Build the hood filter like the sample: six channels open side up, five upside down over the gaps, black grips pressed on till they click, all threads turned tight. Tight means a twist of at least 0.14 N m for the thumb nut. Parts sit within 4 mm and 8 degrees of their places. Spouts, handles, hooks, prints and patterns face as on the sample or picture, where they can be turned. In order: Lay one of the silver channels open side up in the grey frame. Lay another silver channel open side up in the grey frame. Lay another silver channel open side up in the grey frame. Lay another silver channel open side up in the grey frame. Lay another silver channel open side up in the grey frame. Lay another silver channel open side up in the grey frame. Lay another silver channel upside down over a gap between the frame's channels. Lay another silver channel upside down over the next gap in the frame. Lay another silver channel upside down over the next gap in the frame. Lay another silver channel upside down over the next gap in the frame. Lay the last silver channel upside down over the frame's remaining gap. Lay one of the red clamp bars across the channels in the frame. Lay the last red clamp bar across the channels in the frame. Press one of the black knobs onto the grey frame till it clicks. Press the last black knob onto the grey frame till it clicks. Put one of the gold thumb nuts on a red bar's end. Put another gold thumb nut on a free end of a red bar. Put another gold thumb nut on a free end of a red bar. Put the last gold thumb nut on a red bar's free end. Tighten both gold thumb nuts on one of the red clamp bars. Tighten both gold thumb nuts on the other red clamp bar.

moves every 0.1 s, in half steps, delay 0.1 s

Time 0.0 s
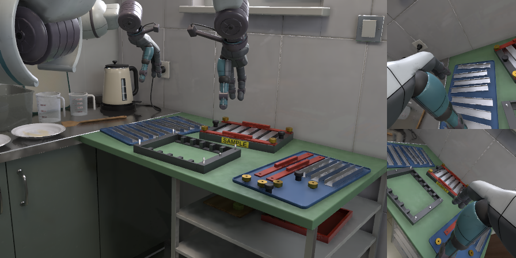C515 R525555531499600500530500595119t521486652i530630654m506630655e492414437 L457558647500600500469500405119t521513652i530370654m506370654e334510615

hold
B501499496
B505497484
B509494468
B514491452
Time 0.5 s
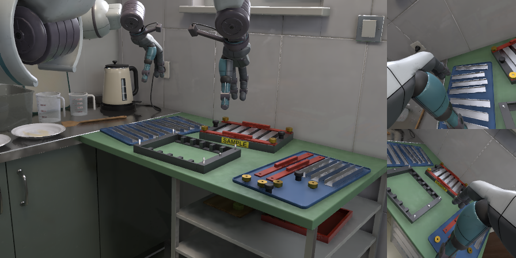C515 R527555528500600500533500594119t521486652i530630654m506630655e492414436 L462557645500600500467500406119t521513652i530370654m506370654e336510616

B517488439
B520485429
B522484424
B522484424
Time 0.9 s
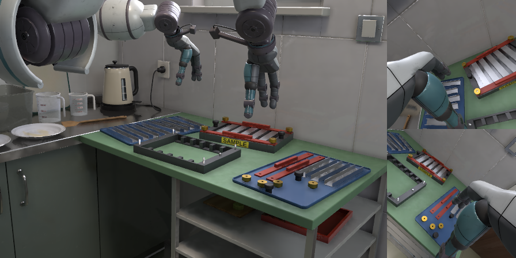C515 R544555504499600500549500587119t521486652i530630654m506630655e493415421 L501558631500600500451500413119t521513652i530370654m506370654e367510623

B521485427
B518487434
B515489444
B512492458
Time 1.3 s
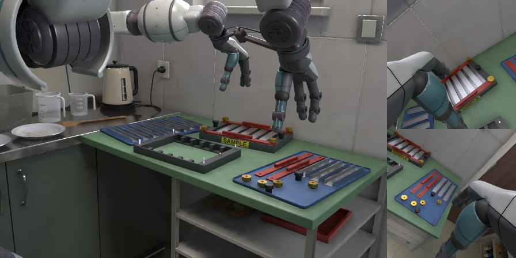C515 R557556474499600500565500576119t521486652i530630654m506630655e491415402 L540558607499600500435500424119t521513652i530370654m506370654e409510626

B508495473
hold
hold
hold
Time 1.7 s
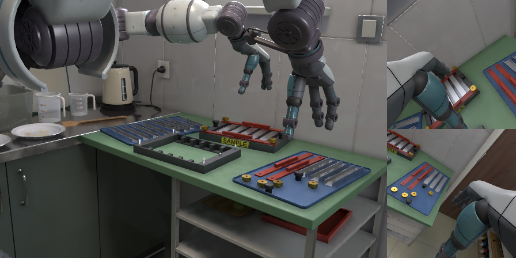C515 R560556463499600500570500571119t521486652i530630654m506630655e488415393 L552558597499600501430500429119t521513652i530370654m506370654e427510624

hold
hold
hold
hold
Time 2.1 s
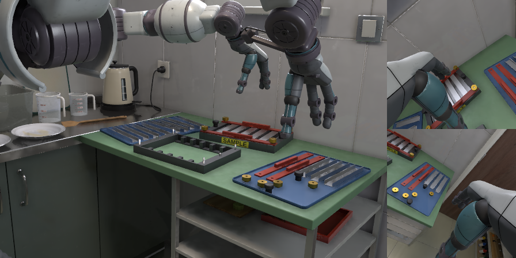C515 R559555464499600500570500572119t521486652i530630654m506630655e488414394 L551558597500600500430500429119t521513652i530370654m506370654e426510624

hold
hold
hold
R502500499
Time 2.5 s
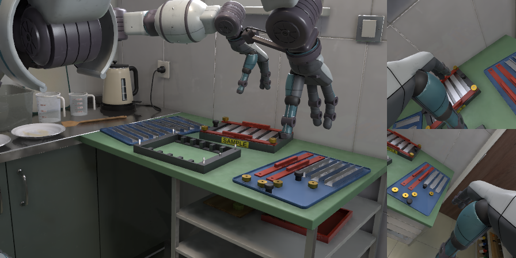C515 R559555464499600500570500572119t521486652i530630654m506630655e488414394 L551558597500600500430500429119t521513652i530370654m506370654e426510624

R504500501
R509500502502500499500
R513498501503502497500
R516498500505502496500
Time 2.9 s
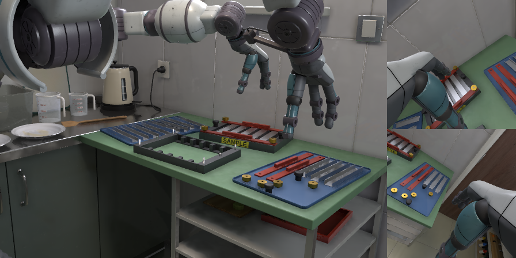C515 R561555464500600501570500571119t521486652i530630654m506630655e489415394 L551558597500600500430500429119t521513652i530370654m506370654e426510624

R521496500505502496500
R525496501505502496500
R530496502507504494500
R534498503507504494500
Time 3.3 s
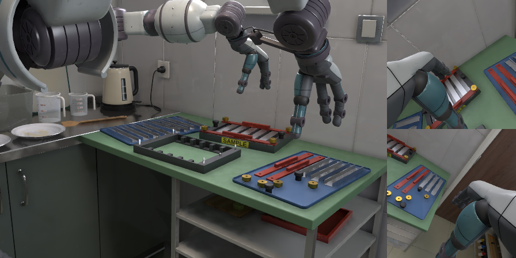C515 R565554464502600504571495570119t521486652i530630654m506630655e490418390 L551558597500600500430500429119t521513652i530370654m506370654e426510624

R536498502509504493500
R540496503509504493500
R542496503509506493500
R547496504509506493500e517546458
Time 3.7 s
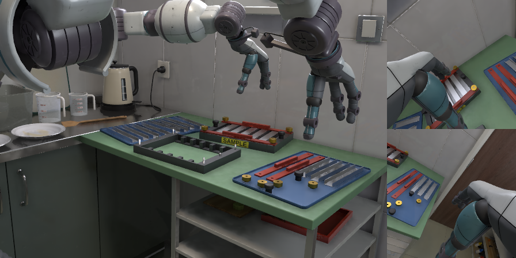C515 R573554465507599510573489568119t521486652i530630654m506630655e493424383 L551558597500600500430500429119t521513652i530370654m506370654e426510624

R551496502510506493500e518554451
R551500502511506495500e520560453
R552500502510506493500e521562455
R553502504510508493500
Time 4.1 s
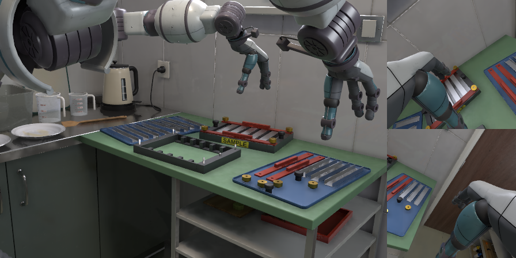C515 R583553466511598516575481563119t521486652i530630654m506630655e496434375 L551558597500600500430500429119t521513652i530370654m506370654e426510624

R555500505512508492500
R558504507513508494500e526576459
R558506509511508495500e529582461
R559510510512508497500e529584463
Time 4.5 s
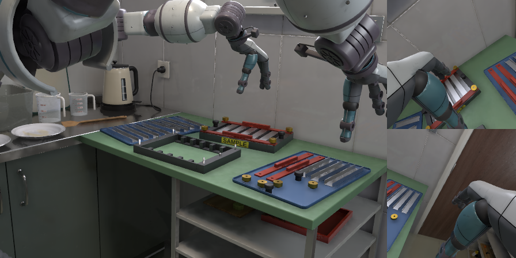C515 R595554468516596523577473557119t521486652i530630654m506630655e501446368 L551558597500600500430500429119t521513652i530370654m506370654e426510624

R558512513512508497500e531588469
R556514515512506497500e532592472
R555516520512506499500e533596476
R555516524512506499500e537598485
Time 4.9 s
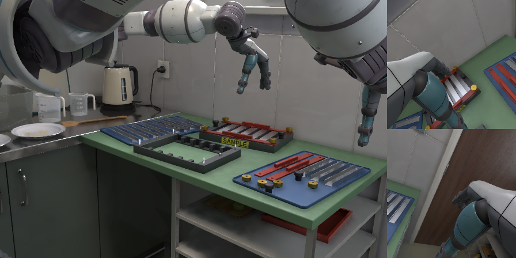C515 R606556471518594530580468551119t521486652i530630654m506630655e508463362 L551558597500600500430500429119t521513652i530370654m506370654e426510624

R554520529511506501500e540600493
R551522535511506501500e539600497
R549524540511506503500e541602507
R546524547509504504500e541598513
